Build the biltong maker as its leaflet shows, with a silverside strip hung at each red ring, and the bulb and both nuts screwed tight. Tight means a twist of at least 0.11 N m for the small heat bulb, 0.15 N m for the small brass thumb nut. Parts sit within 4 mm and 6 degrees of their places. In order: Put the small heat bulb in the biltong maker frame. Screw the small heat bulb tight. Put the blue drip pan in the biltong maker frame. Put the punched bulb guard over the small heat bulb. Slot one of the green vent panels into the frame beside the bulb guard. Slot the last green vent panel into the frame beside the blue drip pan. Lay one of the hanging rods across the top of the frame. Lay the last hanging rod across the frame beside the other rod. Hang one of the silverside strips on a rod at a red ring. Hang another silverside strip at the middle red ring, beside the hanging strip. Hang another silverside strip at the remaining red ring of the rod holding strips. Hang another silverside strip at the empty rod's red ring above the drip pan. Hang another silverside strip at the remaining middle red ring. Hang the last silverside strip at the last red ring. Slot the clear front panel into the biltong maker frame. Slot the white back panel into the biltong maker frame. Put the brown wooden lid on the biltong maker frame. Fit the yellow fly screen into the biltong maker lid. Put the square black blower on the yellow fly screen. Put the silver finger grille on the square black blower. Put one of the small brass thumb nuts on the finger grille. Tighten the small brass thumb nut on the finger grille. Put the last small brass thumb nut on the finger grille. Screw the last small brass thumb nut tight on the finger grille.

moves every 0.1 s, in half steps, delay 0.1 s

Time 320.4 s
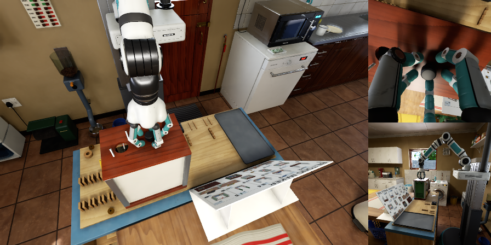C550 R473610328496600497594503466046t500469647i529491646m518525646r482525646l470491647e455484408

R498472502
R498458502
R498450502
R498448502
R498454502
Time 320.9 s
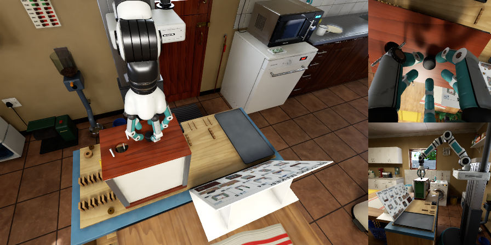C550 R473601328496600497594503466046t500469647i530491646m518525646r482525646l470490647e454481411

R498472502
hold
hold
hold
R473498523500514498500t500503500i498500500m499499500r501499500l503501500
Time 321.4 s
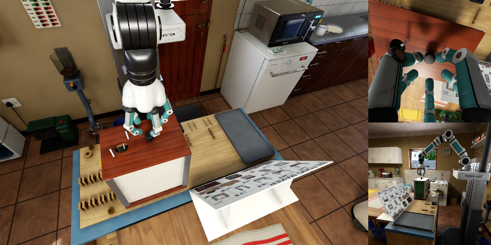C550 R473596328496600497594503466046t500469647i530491646m518525646r482525646l470490647e453479414

R447498544500530496500t500506500i495501500m497496500r503496500l505501500
R423502556498542496500i492503500m495493500r505493500l505501500
R411512556500544496500t500506500i496502500m497497500r503496500l505502500
R404524550500542496500t500505500i496502500m497497500r503496500l505502500
R401536539500538498500t500501499i499500499m499499499r501499499l502501499
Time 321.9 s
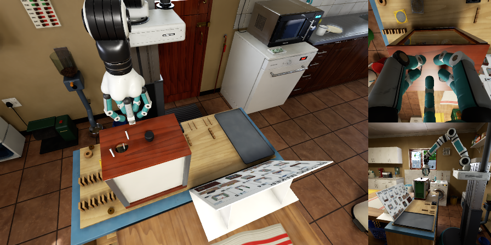C550 R457598340499600498580500439033t500477647i524493646m515520646r485520647l476492647e447474421

R400542533500536498500t500506497i491503496m495492496r506493496l508503496
R402542531502536500500t500501500i499500500m500499500r501499500l502500500
R402542533502536500500t500499501i501499501m501501501r499501501l499500501
R404546533500536500500t500504498i495501498m497496498r503495498l506502497
R410556528500534500500t500511495i486505493m491488493r509488493l515505492
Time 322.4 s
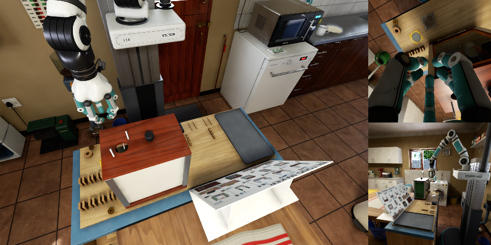C550 R431610349500600499555499416027t500479646i520493646m513518645r488517646l480494646e438474421

R419570519500530500500t500511494i485505492m491487492r510487492l515505492
R436586511500524500500t500506497i492503496m495493496r505493495l508503496
R454596501500518500500t500491505i510497506m506508506r494508506l490497506
R475602491500512500500t500491505l489497506
R492604485
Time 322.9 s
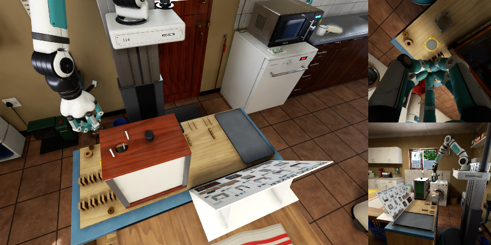C550 R413632351501600499534499406015t500484645i514495644m509512644r492512644l487496644e427483409

R504604480500502502500
R508602479r499501500
R510590481
R508574485
R505554489
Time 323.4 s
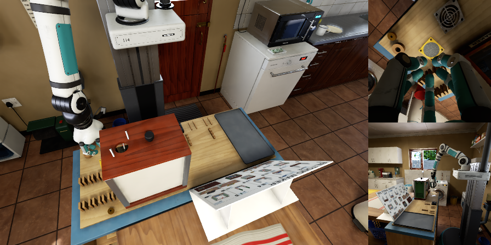C550 R414659346500600500532500405026t500479647i520494647m513517647r488517647l480494646e424503391

R503536492
R502518496
hold
hold
hold
hold
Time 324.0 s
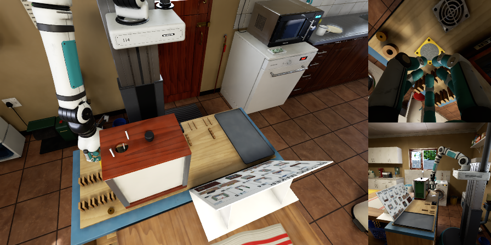C550 R415666344500600500532500405026t500479647i520494647m513517647r488517647l480494646e424511387

hold
R502498502
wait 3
R500532502
R500564502
R500572502
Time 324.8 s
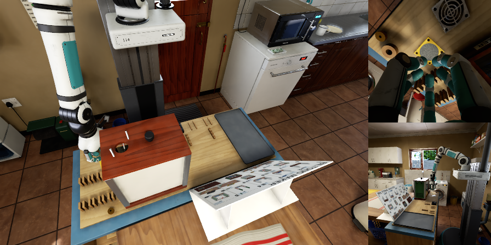C550 R415668344500600500532500405026t500479647i520494647m513517647r488517647l480494646e424513386

R500556502
R500538504
R500524504
R500510502
hold
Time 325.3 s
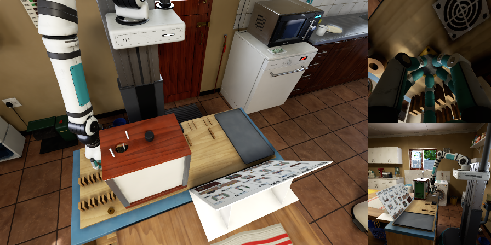C550 R415682344500600500532500405026t500479647i520494647m513517647r488517647l480494646e423525381

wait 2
Rt500499500
hold
R500500502
R500500504
R497500512
R494500521
R491500527
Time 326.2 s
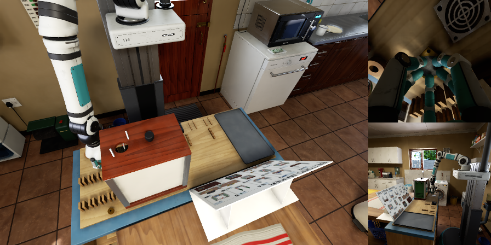C550 R415682345500600500532500405026t500479646i520494647m513517647r488517647l480494646e423525381

R491502527
R494502517
hold
Rr499501500
Ri501499500m500501500
R500496502
R500488502
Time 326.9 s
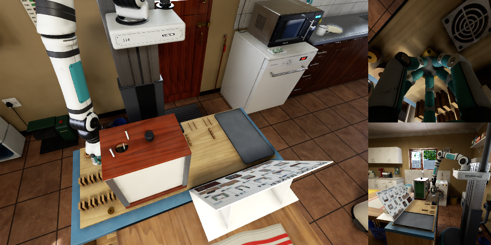C550 R414682349500600500532500405026t500479646i520494646m512517646r488517646l480494646e421524382

R500478502
R500464502
R500458502i499500500m500499500
R500470504
hold
